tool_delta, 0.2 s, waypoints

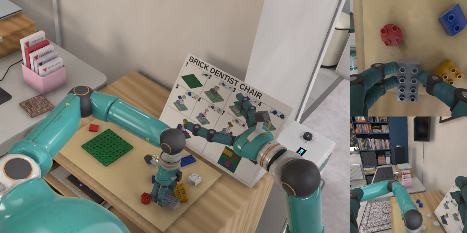R 153 638 729, -61 7 79, 79 -2 61, 126, tips 0 -75 146, 12 74 147, -12 74 147. L 73 1088 849, 0 100 -1, 58 1 82, 25, tips 0 21 144, 12 -21 146, -12 -21 146. Base. Camera 1140, 6 67 74, 100 -9 0

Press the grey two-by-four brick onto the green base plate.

R500500500t500500500 L537507485500500477485t500473488i500522492m500522492 B500500500
